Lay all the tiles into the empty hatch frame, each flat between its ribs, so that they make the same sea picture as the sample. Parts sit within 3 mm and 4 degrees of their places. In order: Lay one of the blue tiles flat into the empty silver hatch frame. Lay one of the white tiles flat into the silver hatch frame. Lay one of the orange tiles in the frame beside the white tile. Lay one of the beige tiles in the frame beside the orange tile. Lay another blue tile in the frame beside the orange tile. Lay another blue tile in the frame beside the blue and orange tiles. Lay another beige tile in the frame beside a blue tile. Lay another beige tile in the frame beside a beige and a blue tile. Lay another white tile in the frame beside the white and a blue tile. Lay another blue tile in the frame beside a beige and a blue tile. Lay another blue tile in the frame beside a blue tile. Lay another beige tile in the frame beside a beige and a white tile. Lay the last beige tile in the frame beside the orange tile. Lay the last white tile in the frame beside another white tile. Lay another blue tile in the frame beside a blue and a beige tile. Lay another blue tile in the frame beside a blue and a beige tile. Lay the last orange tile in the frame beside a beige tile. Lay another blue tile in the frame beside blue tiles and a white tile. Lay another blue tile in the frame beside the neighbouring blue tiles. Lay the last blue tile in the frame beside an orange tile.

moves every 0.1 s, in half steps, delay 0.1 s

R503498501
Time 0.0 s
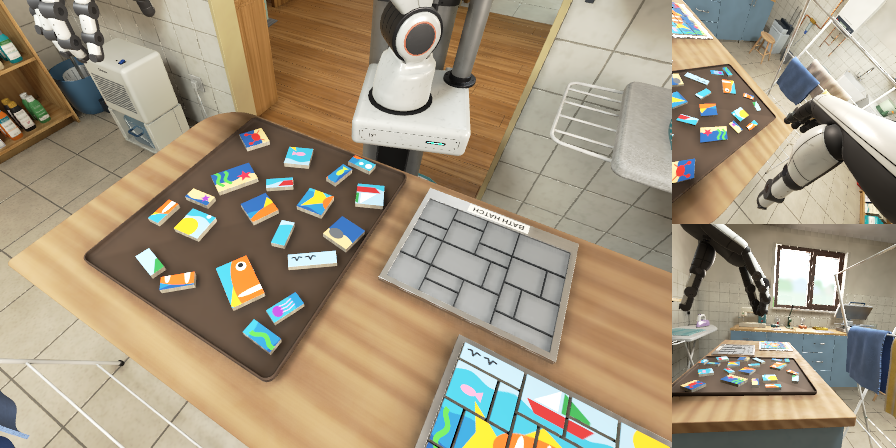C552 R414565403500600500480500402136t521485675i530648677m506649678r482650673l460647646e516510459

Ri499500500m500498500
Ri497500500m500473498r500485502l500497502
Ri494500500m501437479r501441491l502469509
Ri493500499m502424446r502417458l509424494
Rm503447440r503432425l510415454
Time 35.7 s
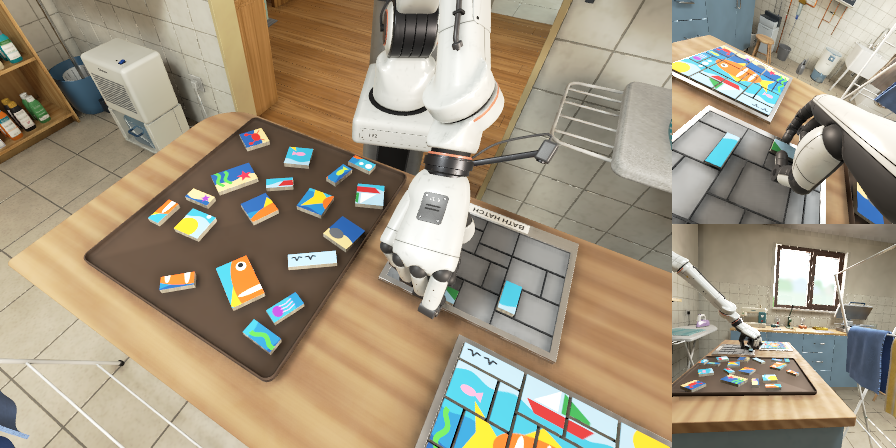C552 R543629315519597487448499414008t525546654i525586657m509564588r486560579l469559572e545509439

R498490501t500499500i500501500
R500484500i500501500m500498507r500497504l500500503
R501488502m500499508r500497509l500499505
Rt499500500m500499508r500499506l500498505
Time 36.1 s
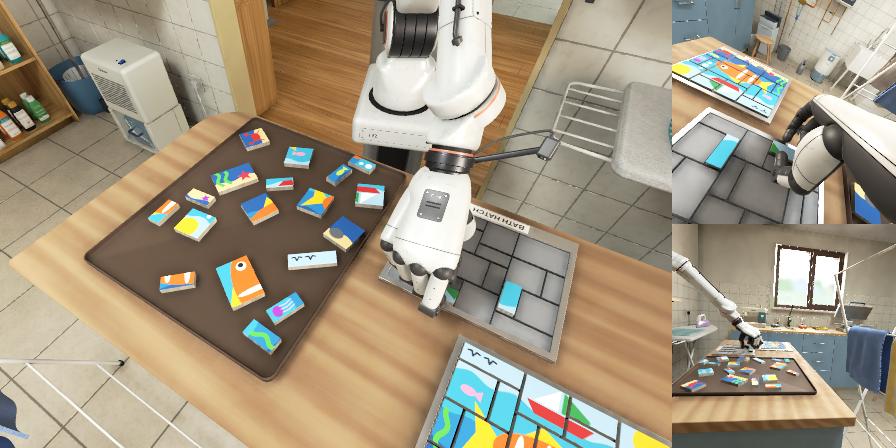C552 R543628315519597487448499414009t525545654i525588657m509563593r486558582l469559574e545508440

Rm499500509r500499504l501497507
Rm499499508r500500503
R496496502t500498500i499502499l501498504
R487488502500502500500t500492500i499508499m500500503r500500503l501500502
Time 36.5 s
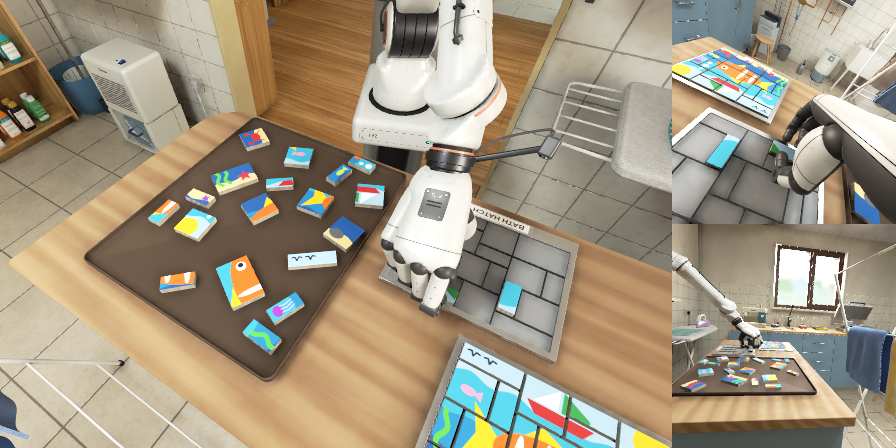C552 R543627315519597487448499414009t524545654i525589657m508562603r486557589l469556582e545508440

R477482503500504500500t499487502i498513501r500500503l501500502
R457480504500508500500t499489503i498511503r500500503
R436482506502512499500r500500503
R415486505503516501500t499498501
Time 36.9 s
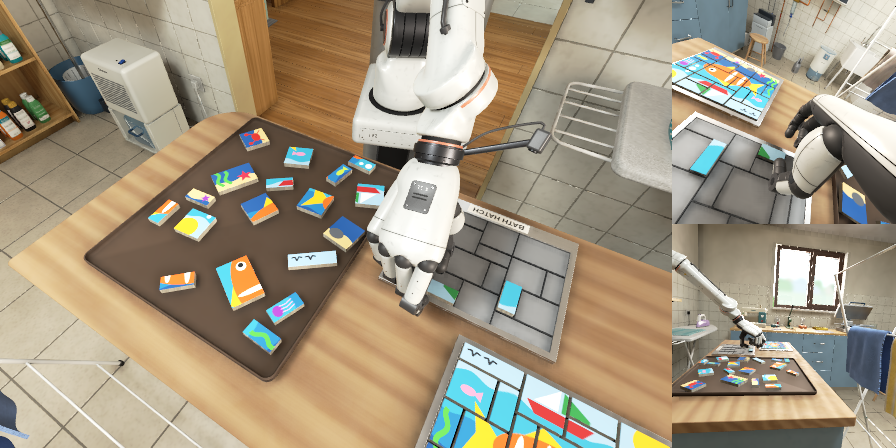C552 R536624315519597487445499417029t523532657i523602659m509562605r486557592l470556584e544508442

R400488506501518502500
R395492509501520502500
R390494509502522504500
R394496507502520504500
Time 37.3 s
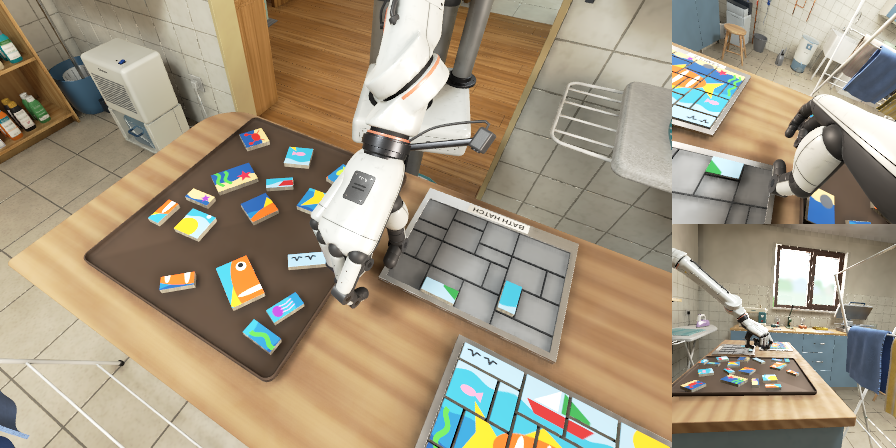C552 R514622317517598486433501425030t522531657i523603659m509562605r486557594l470556584e540508442

R391498506502520504500
R392498508502520504500
R394498507502520504500
R392500508500522504500
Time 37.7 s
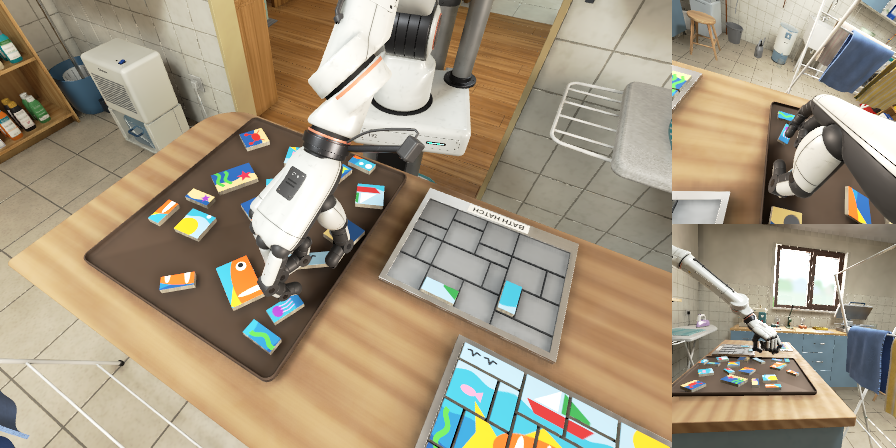C552 R490622318514598485423501436030t522531657i523603659m509562605r486557594l470556584e535509438

R396504508500520504500
R409508506500518504500
R426510504502516504500
R448512504502512504500
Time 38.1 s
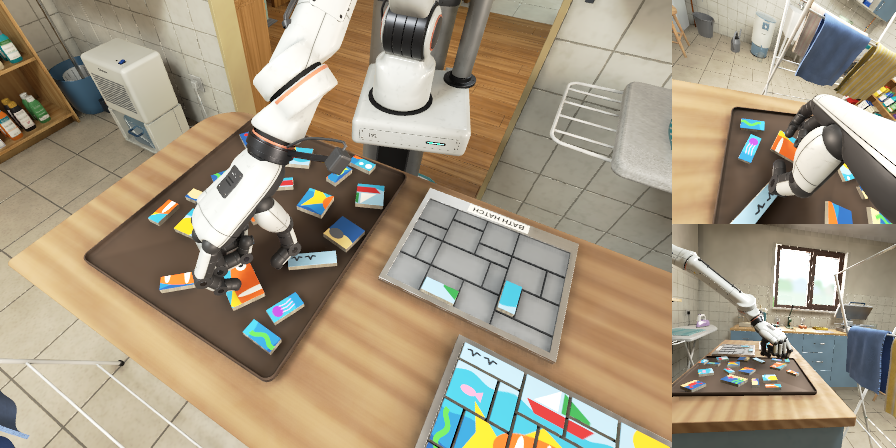C552 R469624320511598484415501448030t522531657i523603659m509562605r486557594l470556584e529512434

R470510502500506504500
R487508502
R498504501
R501502502
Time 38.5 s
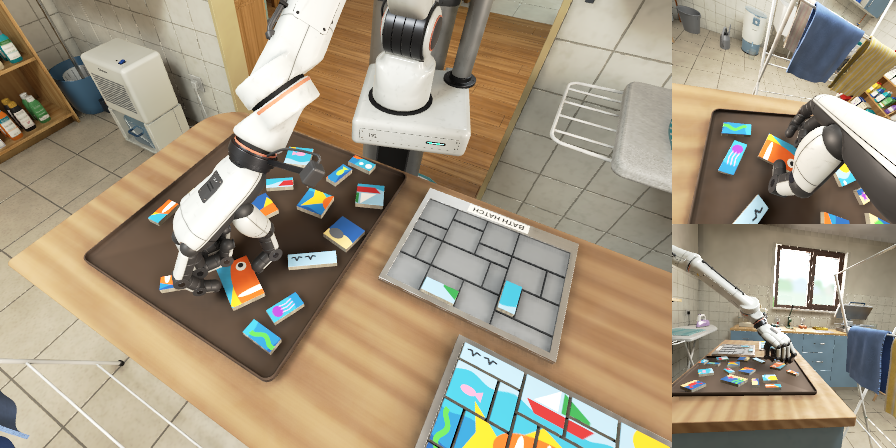C552 R462626320509598484413500451030t522531657i523603659m509562605r486557594l470556584e526514431

hold
hold
hold
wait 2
R504498503
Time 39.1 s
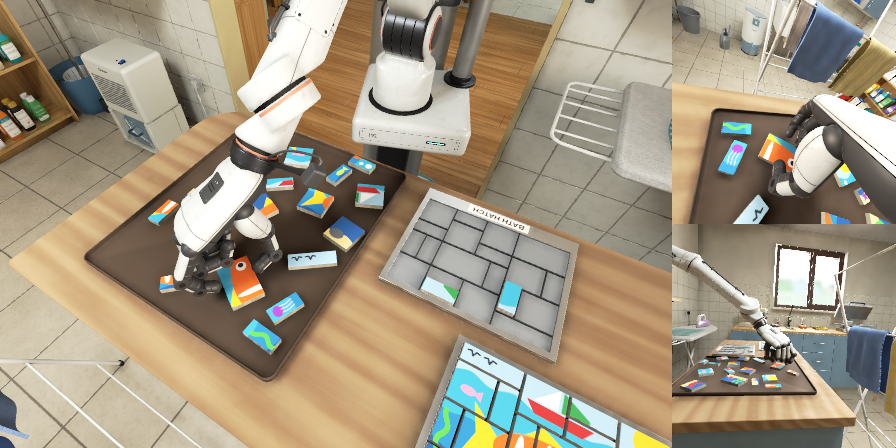C552 R462627320508598484413499451030t522531657i523603659m509562605r486557594l470556584e526514430

hold
hold
hold
R499502503
R499506503500502500500
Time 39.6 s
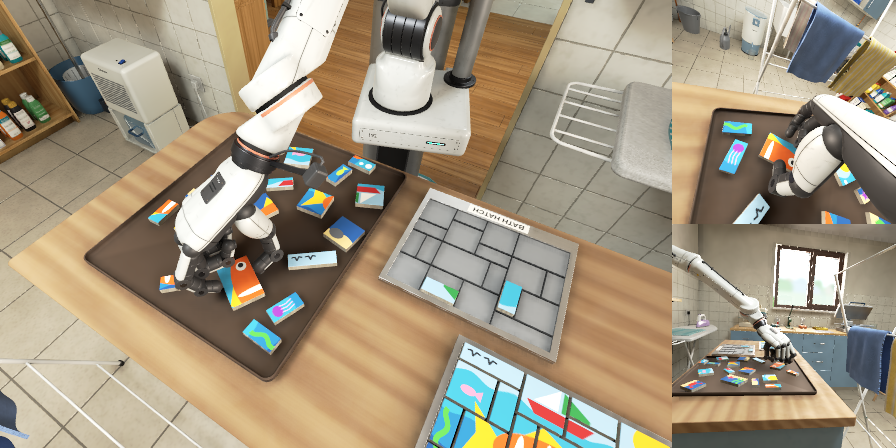C552 R463627320508598484413499451030t522531657i523603659m509562605r486557594l470556584e526514431

R502510504
R502512504
R501508502
R500504500
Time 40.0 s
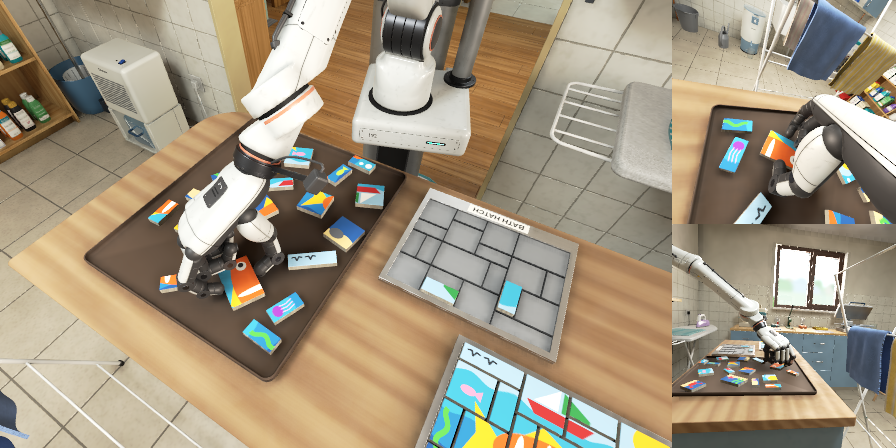C552 R463630320508598484412499452030t522531657i523603659m509562605r486557594l470556584e526515430

hold
R499498503
hold
Rt501505497i501495497
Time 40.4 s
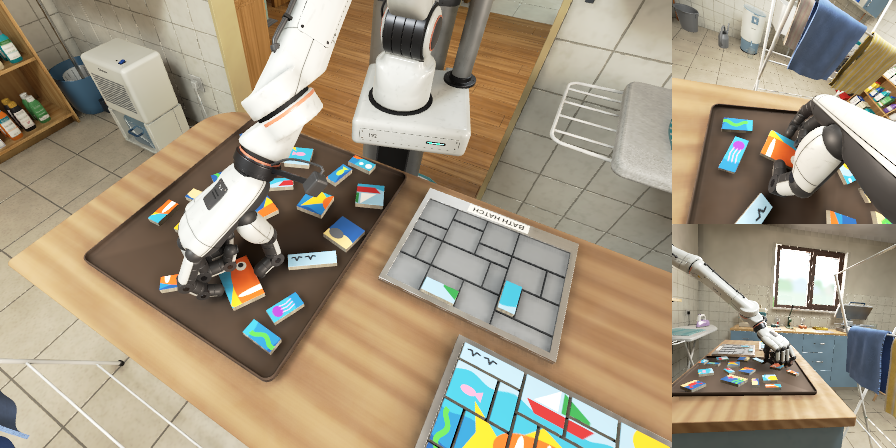C552 R463630320508598484412499452030t522531657i523603659m509562605r486557594l470556584e526515429

hold
Rt501504498
Rt500501500i500499500m500500499r500500499
Rt500503500i500497500m500500497r500500497l500500498
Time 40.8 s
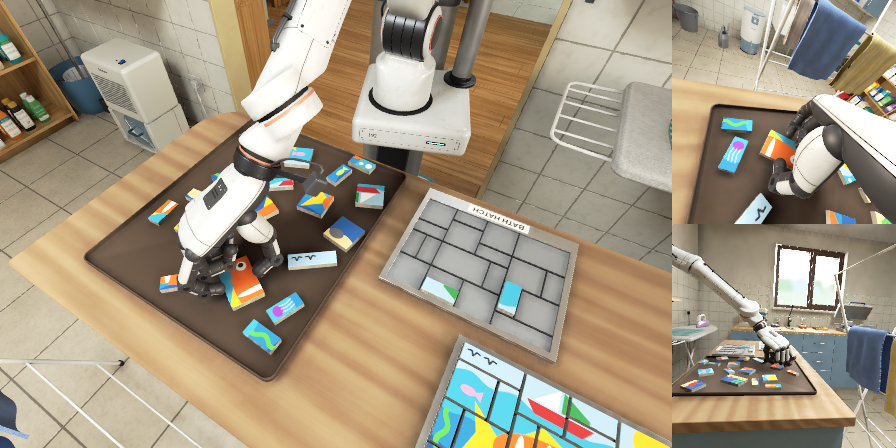C552 R463630320508598484412499452027t523533655i523600657m509562605r486557594l470556584e526515429

Rt501506498i501495498m500499495r500500496l500500496
Rm500500495r500500496
Rt500507497i501494497m500500496r500501496l501501497
R501498502t500508497i501493497m500501496l501501497
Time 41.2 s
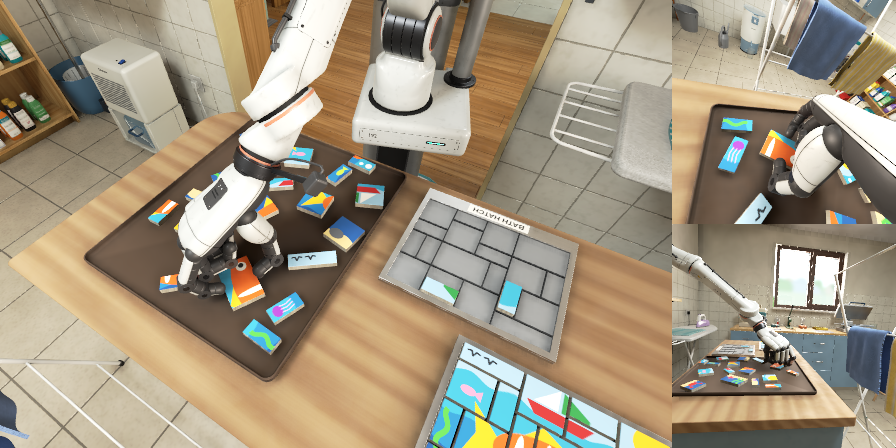C552 R463630320508598484412499452026t524533656i524600657m509562600r486557589l470556581e526515429

Rr500501497
Rt500509497i501492497m500500497r499501497l500501498
hold
Rt501510497i502490497m500500498r500501498l500501498
hold
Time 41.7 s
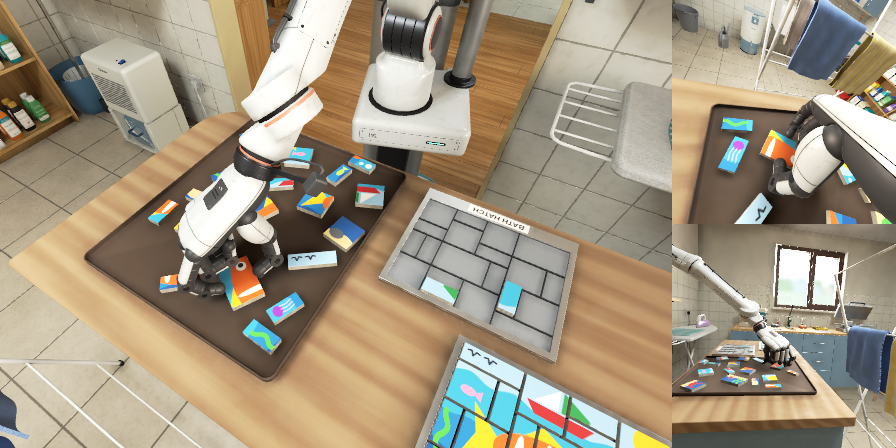C552 R463630320508598484412499452027t523533655i523600657m509562595r486558585l470558577e526515429

Rt501512496i502489496m501501498r500501498
hold
hold
R501482502t501513495i501488495m500500498r500501498l500500498
R503470501t501515495i502486495l500501498
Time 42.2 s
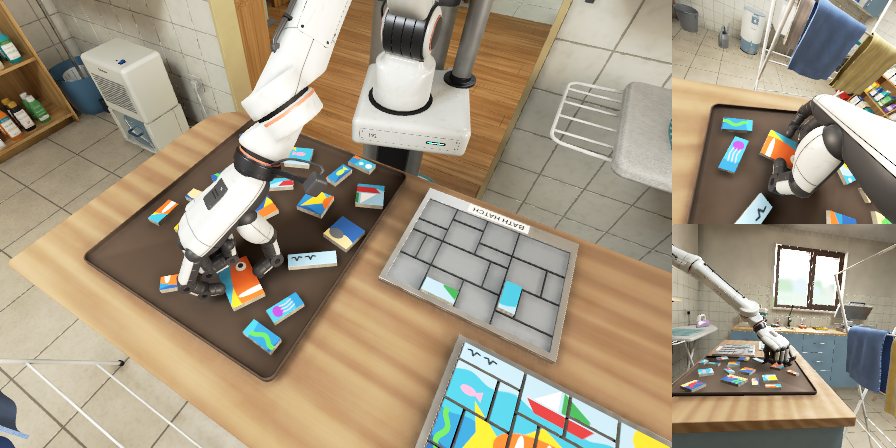C552 R463630320508598484412499452027t523533655i524600657m510563593r486559583l469558576e526515429

R511464504500498500500
R523472506500496500500t501517495i502484495m500501498r499501498
R546474506500492500500
R566480507500490500500
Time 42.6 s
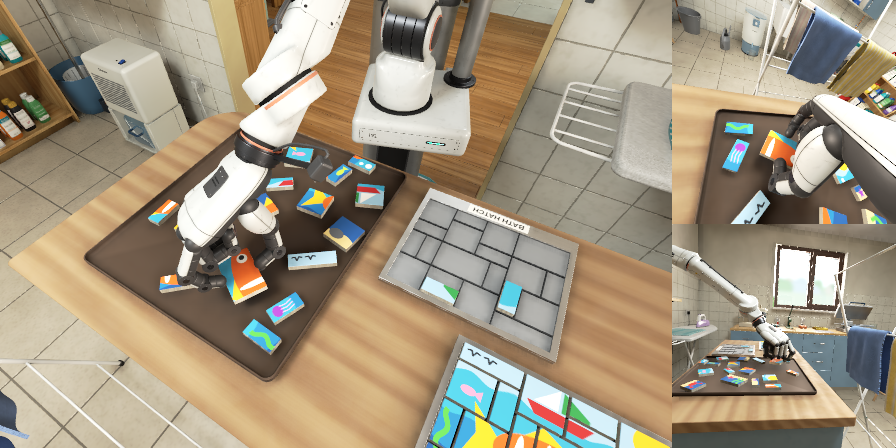C552 R465624320508598484413499451027t523533655i524600657m509563591r486560581l469559574e528513433

R586486510500486500500t501517494i503483493m500500499l500500499
R600492512502482499500
R607496513501482497500
R609500512499482498500
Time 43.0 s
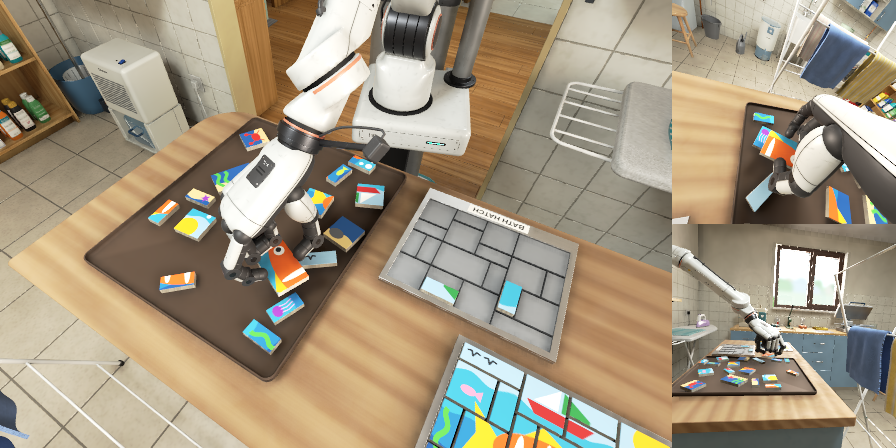C552 R483621322509599485419499442027t524533656i523600657m509564589r485561580l468559573e535509440

R610500514499480498500
R607500513501480497500
R609498512501480497500
R607500513501482497500
